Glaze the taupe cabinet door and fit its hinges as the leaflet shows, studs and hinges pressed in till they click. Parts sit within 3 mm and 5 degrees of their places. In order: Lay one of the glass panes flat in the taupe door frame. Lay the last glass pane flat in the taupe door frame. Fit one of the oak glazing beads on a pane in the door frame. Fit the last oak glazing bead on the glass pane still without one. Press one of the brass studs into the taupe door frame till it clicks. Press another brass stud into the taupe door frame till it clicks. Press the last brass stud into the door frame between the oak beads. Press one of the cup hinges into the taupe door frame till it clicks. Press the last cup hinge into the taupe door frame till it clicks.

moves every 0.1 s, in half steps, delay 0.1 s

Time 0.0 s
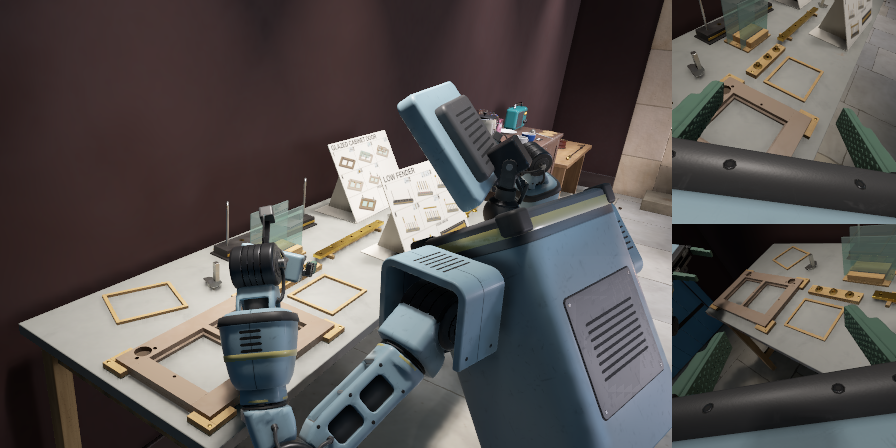C522 R585599571408535481485512598110e659652597 L485619487513538592598508483110e497661396

hold
R500494500e514490500 L500494500
R500482498e536468499 L500482500e500484500
R502466498e549448496 L502466498e500468500
R502454500502500500500e547436496 L502454498e498456500
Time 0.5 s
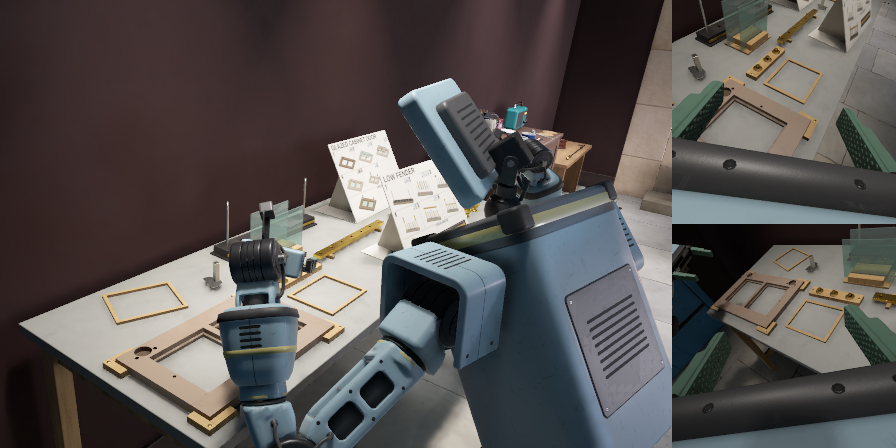C522 R585595571408535481485513598110e665646597 L486615487513537592598509483110e497657396

R502446500e541428497 L500446500500500500500e494448497
R500446500e534432498 L498446500e494448497
R500450500e529438496 L500450500e496452498
R500456500e527444493 L500454500e498456498
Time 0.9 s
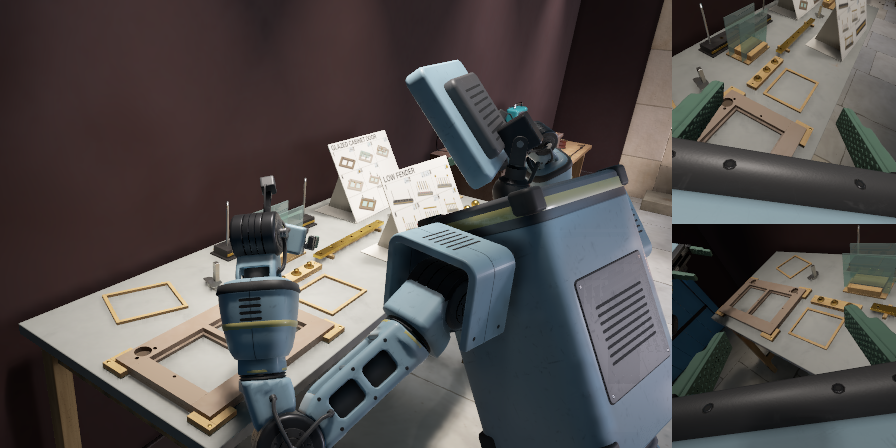C522 R585583571408535482485512598110e673630597 L486603487513537592598509483110e495645396

R500460502e527446491 L500458500e500458498
R500466502e530450490 L500466502e504464499
R500478502e530460486 L500478502e510474499
R498494502498500500500e526478489 L498494502
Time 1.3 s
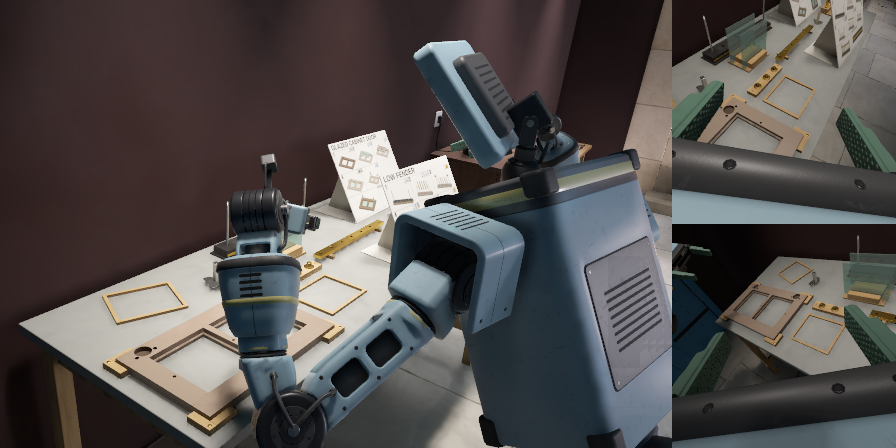C522 R585575571408535482485512598110e679619594 L486595487513537592598509483110e496637395

hold
hold
hold
hold
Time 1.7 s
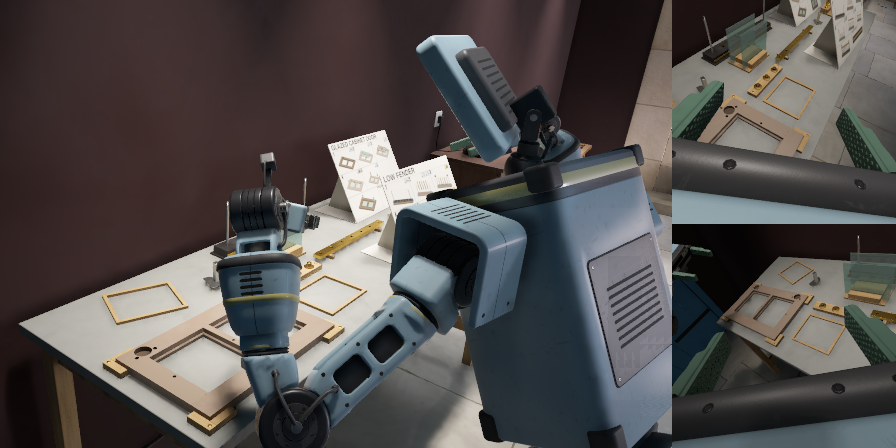C522 R584576571408535481485513598110e681618594 L485596487513537592598508483110e497637395

L493510525500500500460
L481524552500500500460
L472534573498500500460
L467538584500498500460
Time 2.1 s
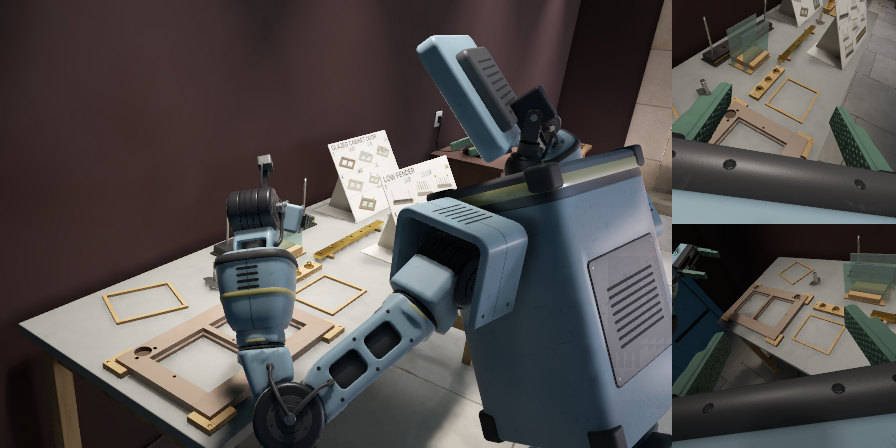C522 R584576571408535481485513598110e681618594 L482600497513538592598508482081e494634396

L466540588500498500469
L466542588
L465542588e467488550
L464540590e471510569
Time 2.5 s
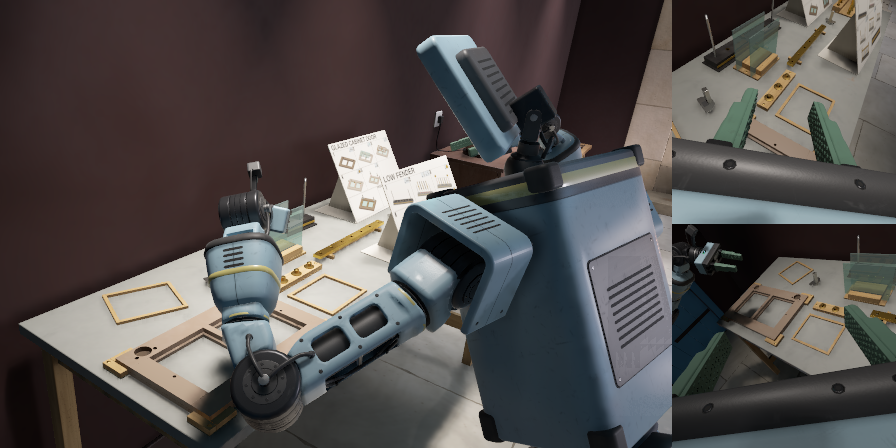C522 R584576571408535481485513598110e681618594 L475609517513538592598508482050e486629404

L466540592e477522582
L466540592500498502500e485528589
L468538593
L470538593498500502500
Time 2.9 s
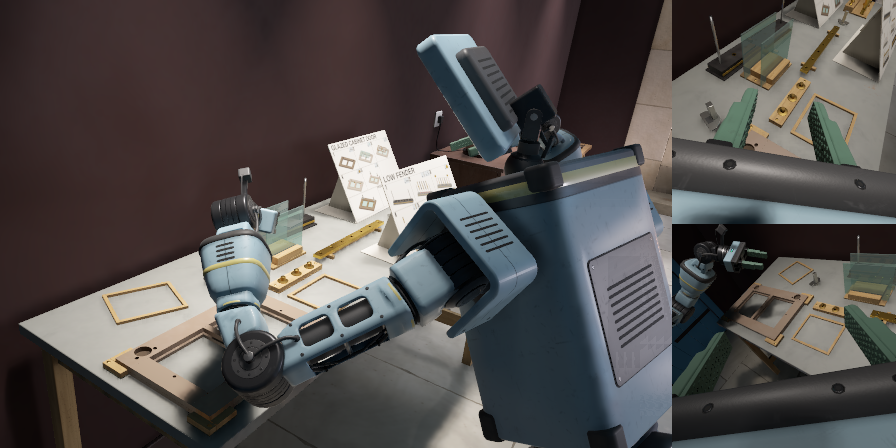C522 R584576571408535481485513598110e681618594 L467618537513538592598508483050e483634423

L472532595494502503500
L475524598485504504500
L484512597473506505500
L494498594465506506500
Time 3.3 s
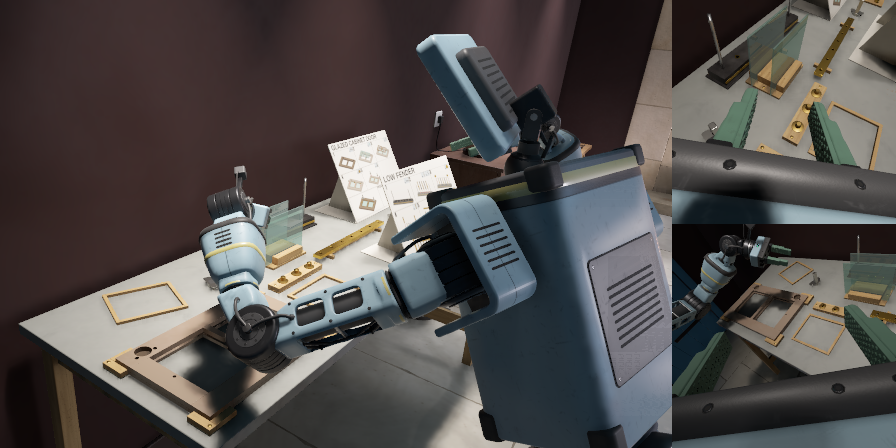C522 R584576571408535481485513598110e681618594 L462624558516548586597508478050e480631447

L504482581459508507500
L510472566455510508500
L512464552455510508500
L513462542457508509500
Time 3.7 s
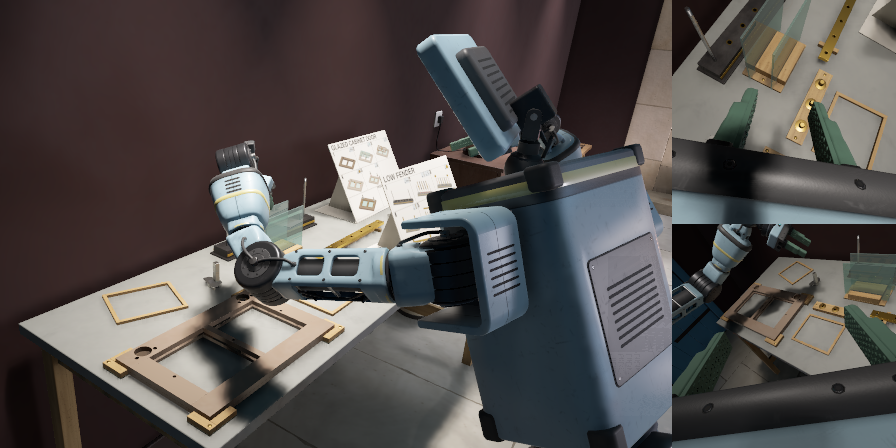C522 R584576571408535481485513598110e681618594 L464619573519574565595504468050e481611473

L512466530465506508500
L512474518475504505500
L505488507486502502500
L500496502
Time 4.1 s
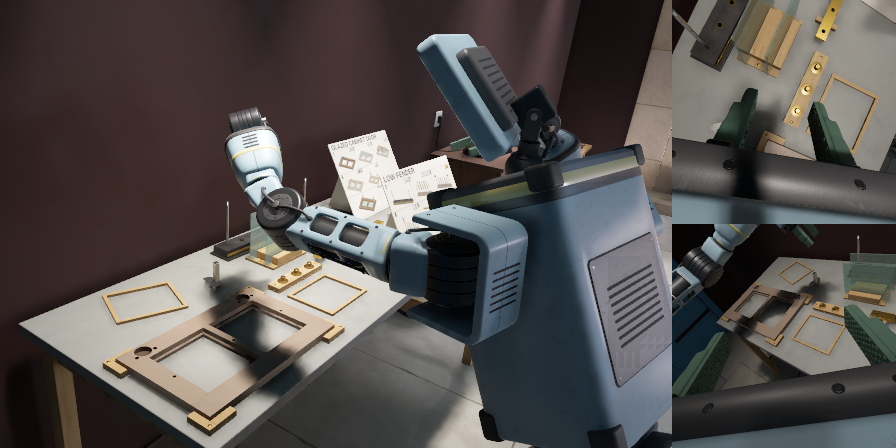C522 R585576571408535481485513598110e681618594 L467614578519586548593500464050e487596487

hold
hold
B501501499
B505505490
B513512474
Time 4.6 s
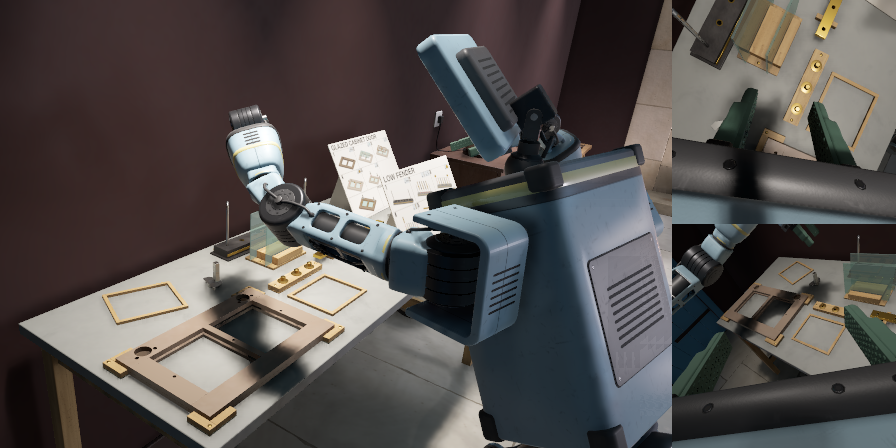C522 R585576571408534482485513598110e681618593 L467614578519586547593500463050e486595489

B521520458
B527525449
B528526447
B525522453
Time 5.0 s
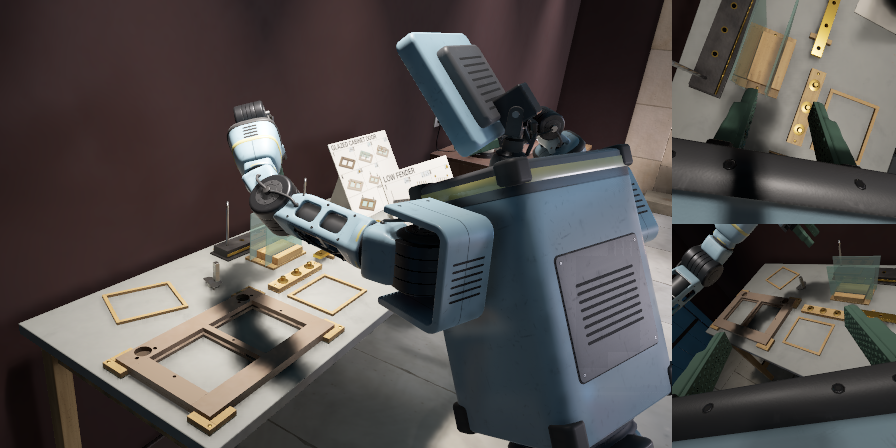C522 R585576576406535494498513599110e684618584 L469614599525586545588500452050e476595509

B517516466
B508507484
hold
hold
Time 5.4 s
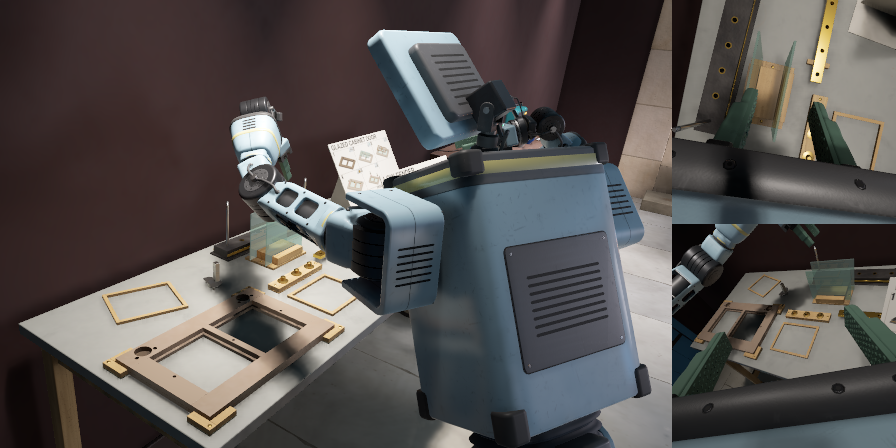C522 R586576580406535502507513599110e685618580 L472614612529586542583500444050e473595519

hold
hold
hold
hold
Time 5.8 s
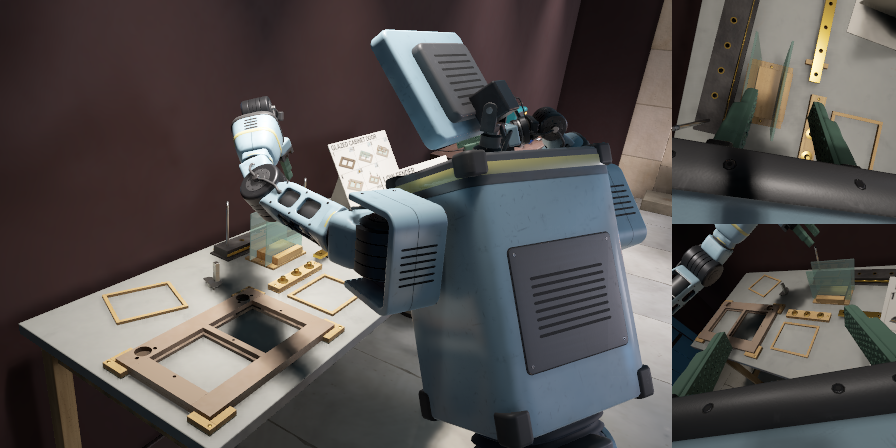C522 R586576579406535502506513599110e685618580 L473614611528586542583500445050e473595519

hold
L507522507
L512548514
L518570518500502500500
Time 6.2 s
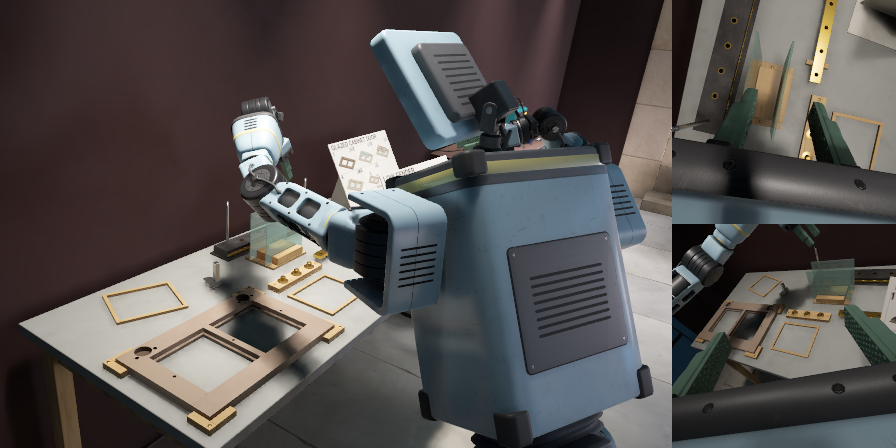C522 R587576579406535502506513599110e685618580 L474617612528586542583500445050e474598519

L520578521
L518584518500502500500
L516584516
L509574509
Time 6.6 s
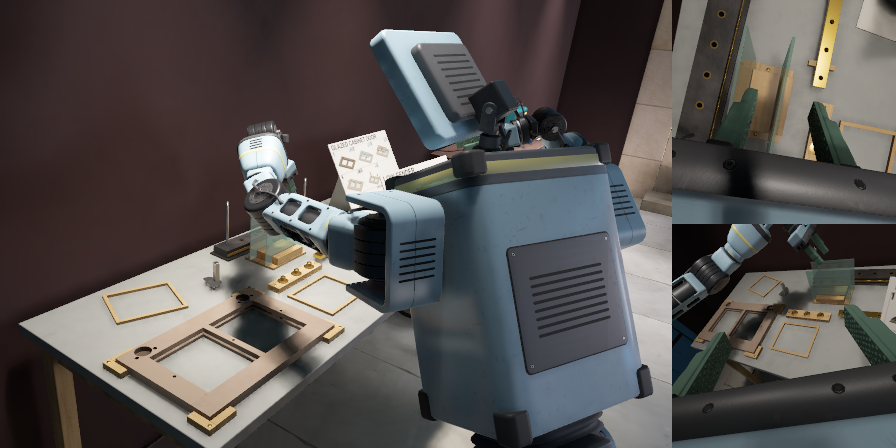C522 R587576579406535502506513599110e685618580 L478635616529586542582500443050e477607520

L503562504502502500500
L502548502
L500538500500500500500
L500522500
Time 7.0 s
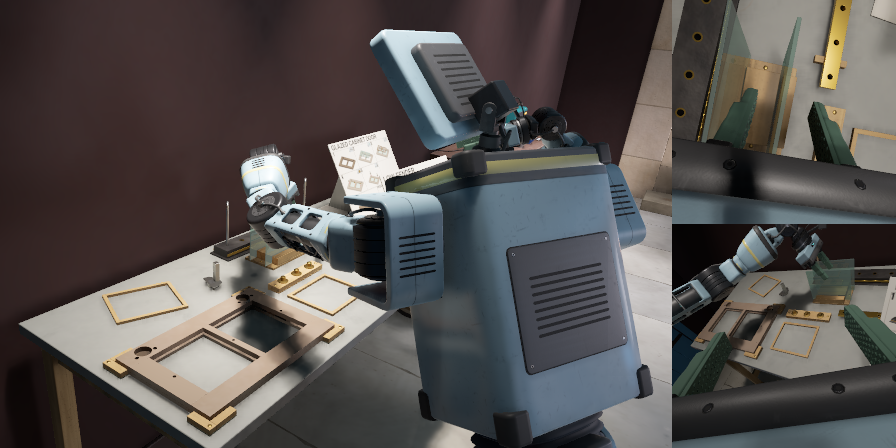C522 R586576579406535502506513599110e685618580 L479647617529586542582500443050e477612519

hold
hold
L500500500500500500460
L500500500500500500460
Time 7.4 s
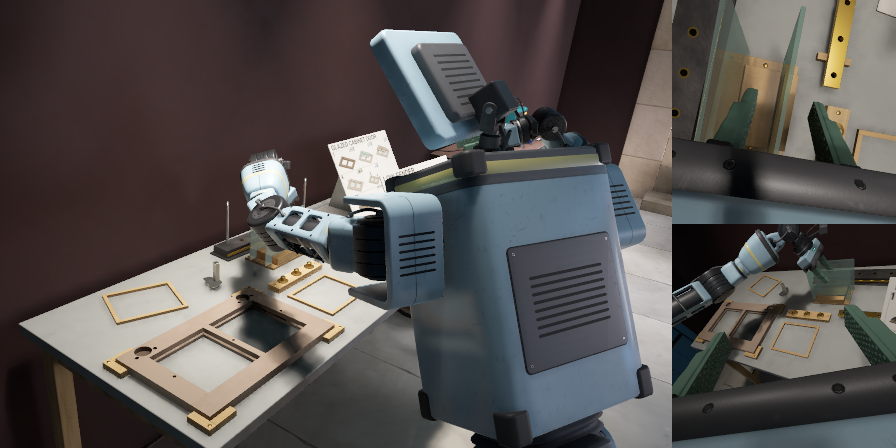C522 R587576579406535502506513599110e685618580 L479649617529586542582500443050e477613519

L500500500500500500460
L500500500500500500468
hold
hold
